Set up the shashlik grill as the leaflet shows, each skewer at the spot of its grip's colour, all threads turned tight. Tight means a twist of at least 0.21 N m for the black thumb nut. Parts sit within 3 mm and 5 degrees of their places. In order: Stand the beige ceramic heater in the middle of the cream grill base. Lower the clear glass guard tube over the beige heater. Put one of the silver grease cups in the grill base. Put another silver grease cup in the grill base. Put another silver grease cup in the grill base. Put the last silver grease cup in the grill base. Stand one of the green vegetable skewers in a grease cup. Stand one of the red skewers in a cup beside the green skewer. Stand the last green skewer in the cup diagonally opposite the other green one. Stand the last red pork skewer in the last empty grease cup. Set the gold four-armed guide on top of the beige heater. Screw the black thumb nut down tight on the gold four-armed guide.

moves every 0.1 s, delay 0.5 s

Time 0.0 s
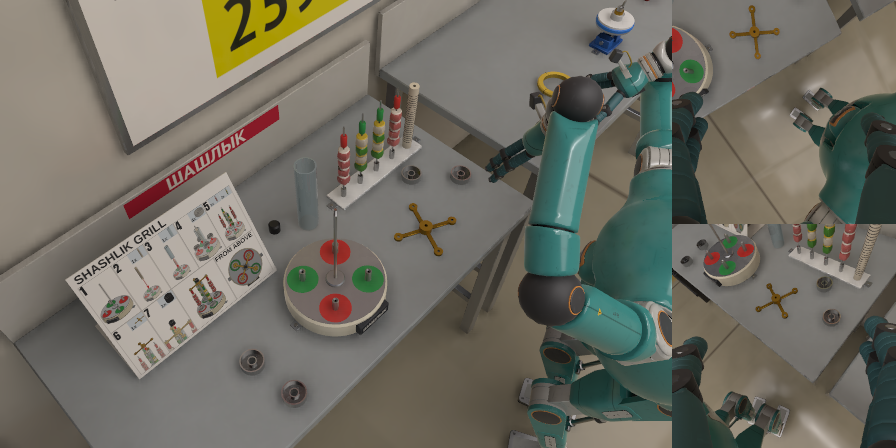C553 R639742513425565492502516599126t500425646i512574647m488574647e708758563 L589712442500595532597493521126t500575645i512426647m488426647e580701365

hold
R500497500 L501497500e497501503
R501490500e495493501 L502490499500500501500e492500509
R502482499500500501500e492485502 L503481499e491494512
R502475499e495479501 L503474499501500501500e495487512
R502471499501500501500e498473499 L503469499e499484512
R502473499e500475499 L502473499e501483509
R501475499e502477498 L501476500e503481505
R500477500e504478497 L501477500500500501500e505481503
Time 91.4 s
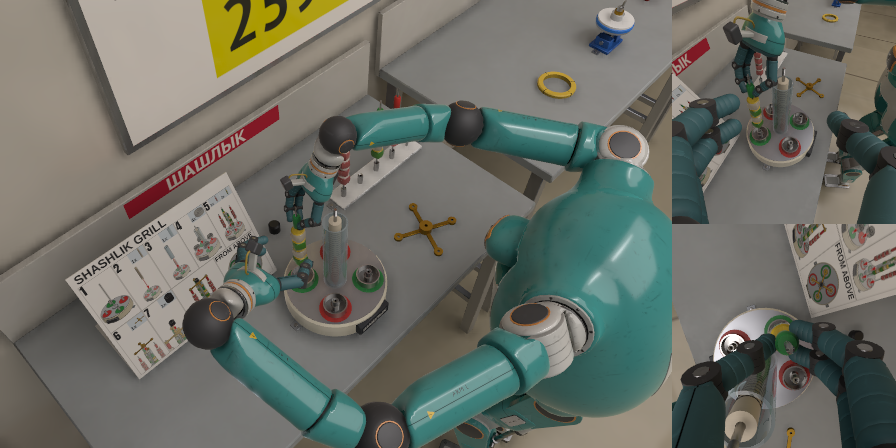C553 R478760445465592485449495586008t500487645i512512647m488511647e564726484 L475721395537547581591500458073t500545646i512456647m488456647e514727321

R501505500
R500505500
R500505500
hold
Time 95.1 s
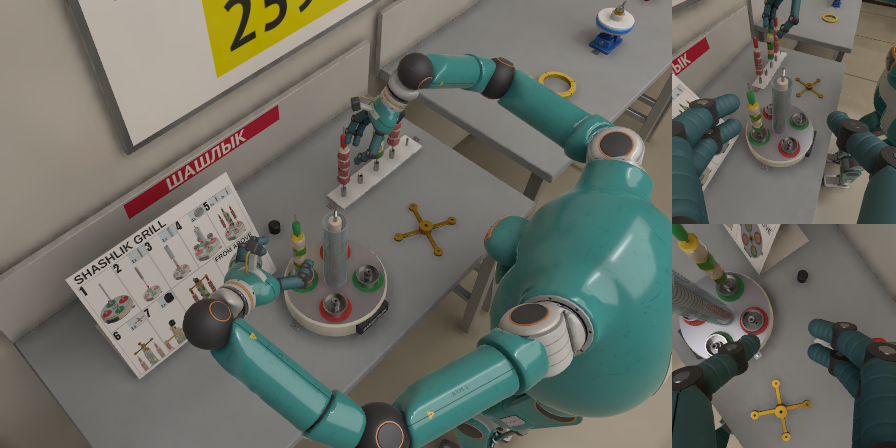C553 R513749491451587494482497598040t500471646i512528647m488528647e595734531 L475721395537546580591500458073t500545646i512456647m488456647e514727321

R528504546499504502500
R528505546500504502500
R527506546500503502500
R527507546499502502500
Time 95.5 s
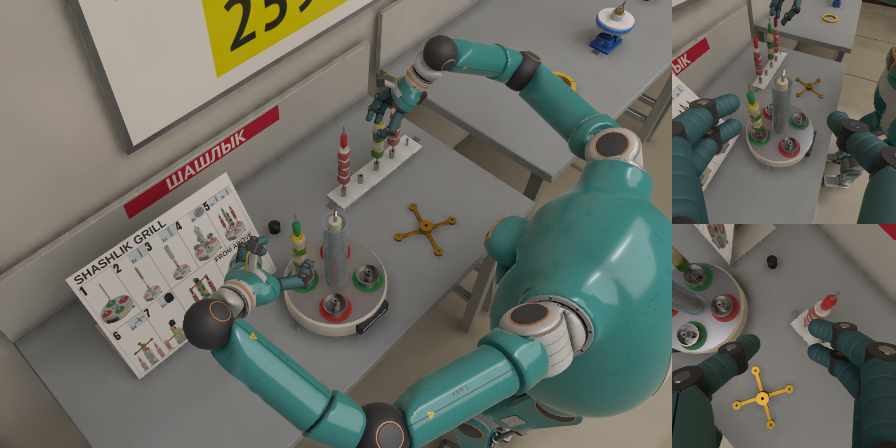C553 R525751511448585496491498600040t500471646i512528647m488528647e614738541 L475721395537546580591500458073t500545646i512456647m488456647e514727321

R526509547499502502500
R525511547
R521516545500502501500
R515520539
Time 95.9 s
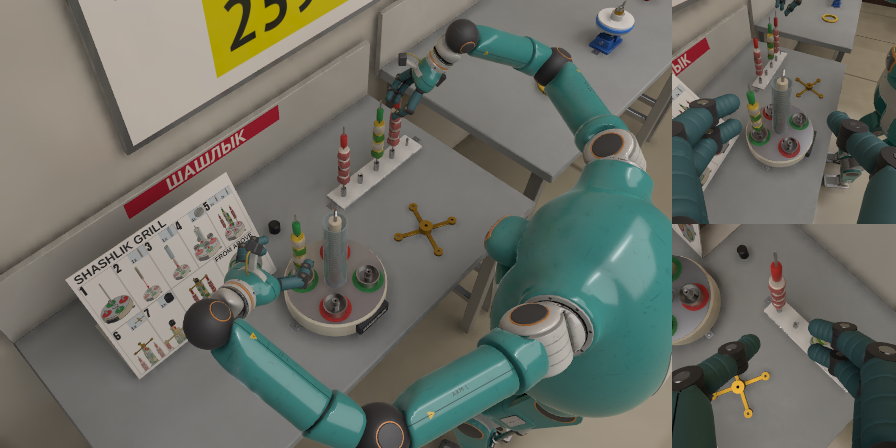C553 R537753531445583499496499600040t500471646i512528647m488528647e634739546 L475721395537546581591500458073t500545646i512456647m488456647e514727321

R507521528500501501500
R500518514
R498511505
R499504501
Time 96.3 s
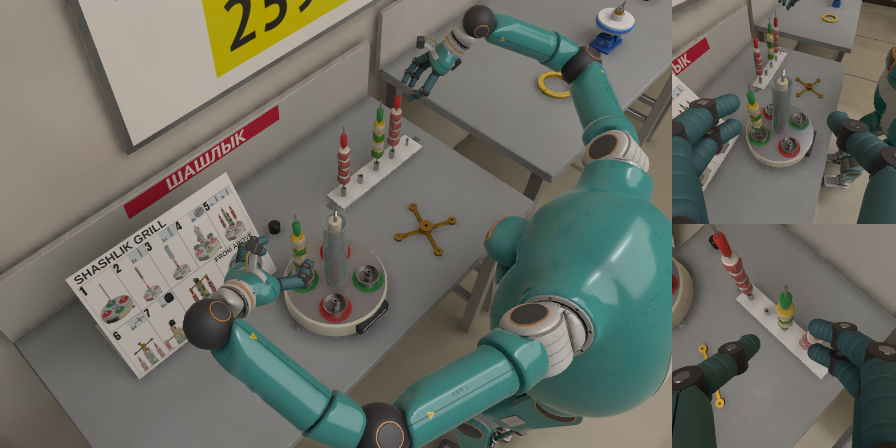C553 R547758551443582499498500600040t500471646i512528647m488528647e649739547 L475721395537546580591500458073t500545646i512456647m488456647e514727321

L500500500
hold
R499501500t500505500i500495500m500495500
R494508500t500503499i500496499m500497499
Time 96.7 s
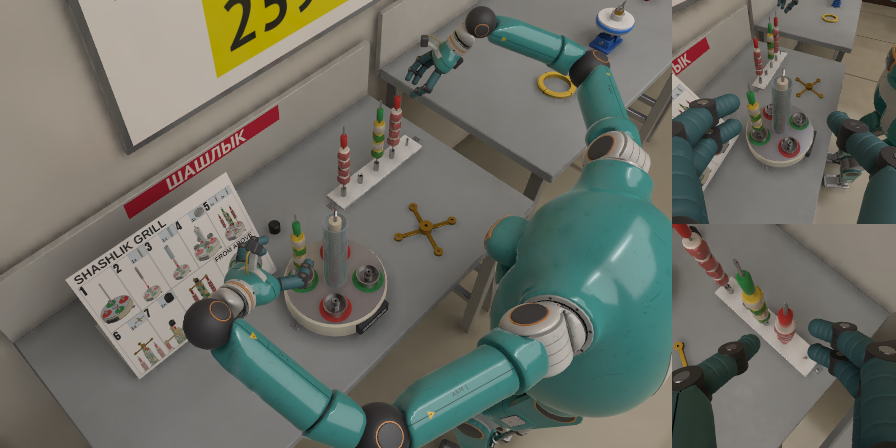C553 R549765559442581499499500600040t500471646i512528647m488528647e652742546 L475721395537547580591500458073t500545646i512456647m488456647e514727321

R488516500500500501500t500507498i500494498m500495499
R484521500t500502500i500498500m500499500
R484522500t500505499i500496499m500496499
R486519500t500500501i500499500m500499500
R490515500t500499500i500501500
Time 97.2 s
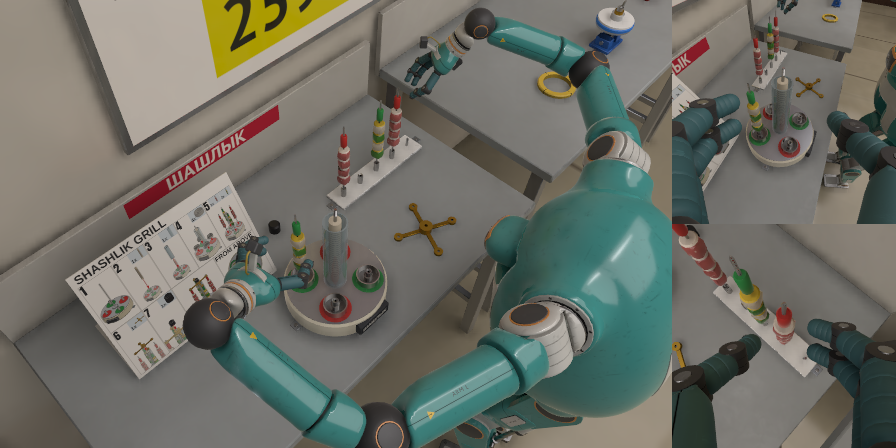C553 R548767559442581500499500600034t500474646i512525647m488525647e651742546 L475721395537547580591500458073t500545646i512456647m488456647e514727321

R494508500t500498501i500501501m500501501
hold
hold
hold
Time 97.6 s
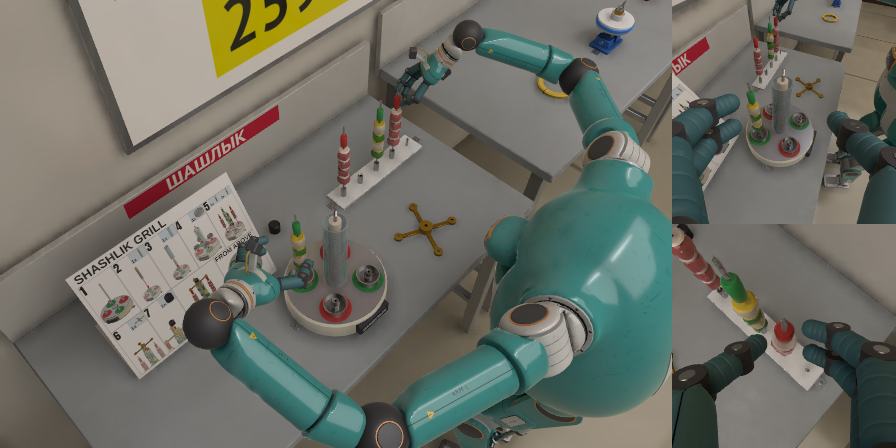C553 R542776559441581500499500600026t500478645i512522646m488522646e646748546 L475721395537547580591500458073t500545646i512456647m488456647e514727321

Rt500504500i500495500m500496500
Rt500505500i500494500m500495500
Rt500505500i500494500m500495500
Rt500505500i500494500m500495500
Rt500505500i500494500m500495500
Rt500505500i500494500m500495500
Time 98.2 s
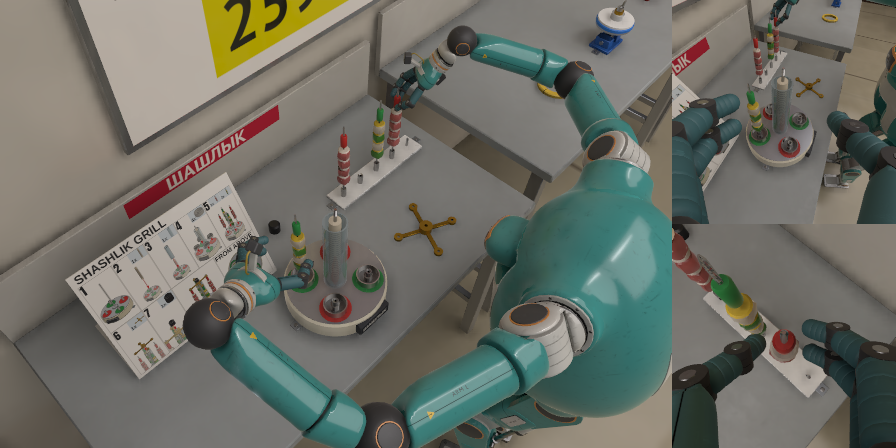C553 R540778559441581500499500600029t500476646i512523647m488523647e645749546 L475721395537547580591500458073t500545646i512456647m488456647e514727321

Rt500505500i500494500m500495500
Rt500501499i500498499m500499499
Rt500505498i500496498m500496498
Rt500509496i500493497m500494497
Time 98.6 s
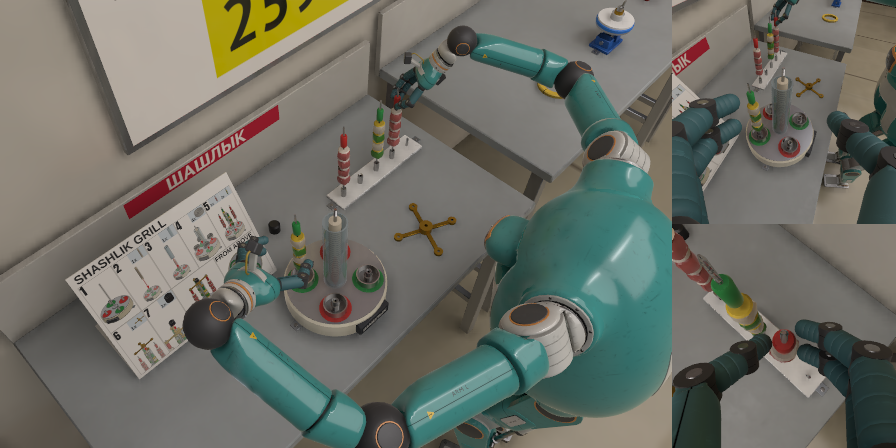C553 R540778559441581500499500600017t500483646i512516647m488517647e645749546 L475721395537547580591500458073t500545646i512456647m488456647e514727321

Rt500511495i500492496m500492497
hold
Rt500510496i500492497m500491497
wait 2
R500488499
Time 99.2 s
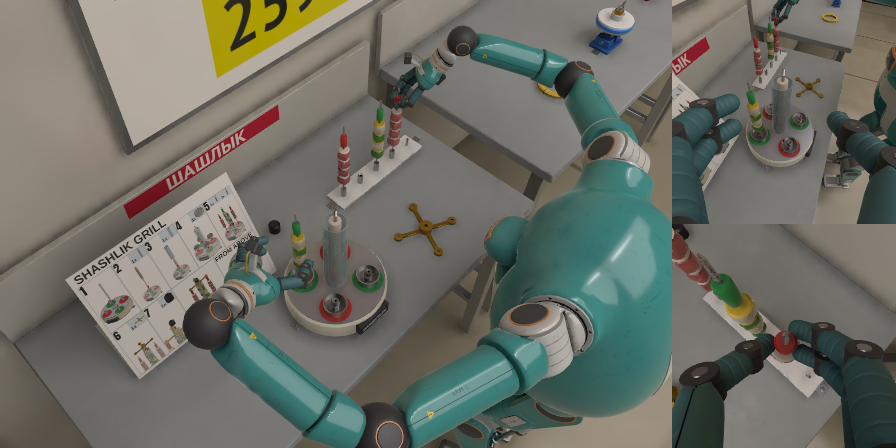C553 R540778559441581500499500600010t500486645i512511647m488514646e645749546 L475721395537547580591500458073t500545646i512456647m488456647e514727321

R501475499
R502467497e496489501
R504469492500499500500
R508474477500498500500
R511482462500497499500
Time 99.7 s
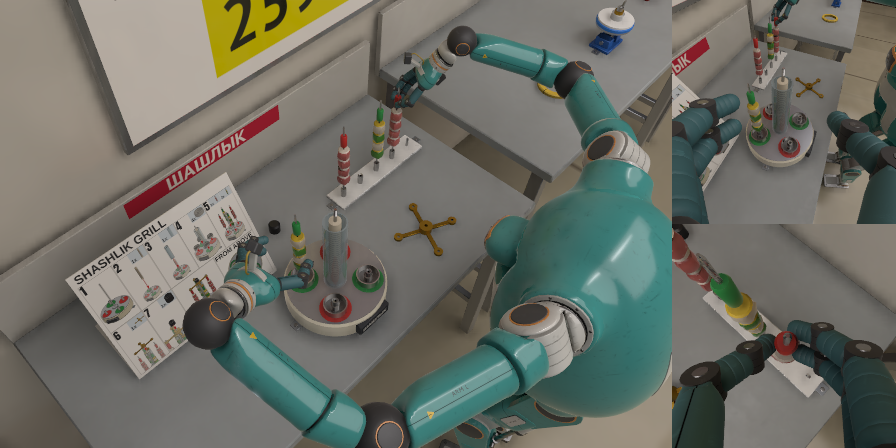C553 R540776559441581500499500600009t500486645i512511647m488514646e645748546 L475721395537547580591500458073t500545646i512456647m488456647e514727321

R508488452500497499500 L500500500
R503489448500496499500
R495490448500496499500
R488490448500496500500
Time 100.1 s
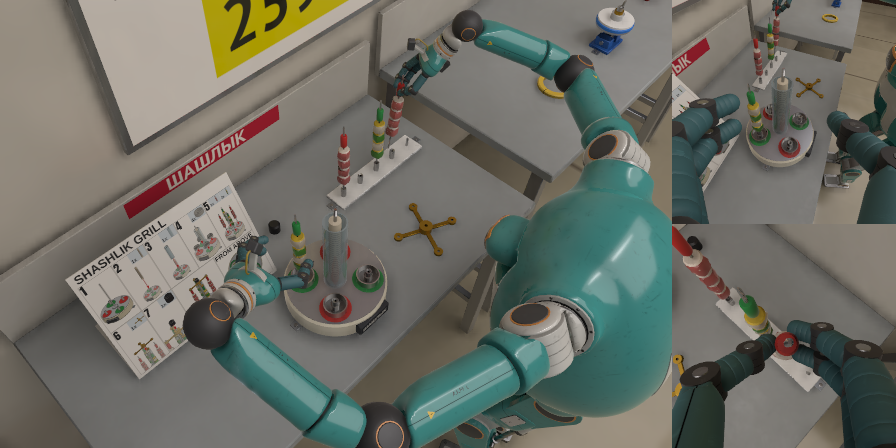C553 R542763554441581499498500600008t500486645i512510646m488514646e645743546 L475721395537547580591500458073t500545646i512456647m488456647e514727321

R482490449500496500500
R479490451501496499500
R475489453501496499500
R471489454500496500500
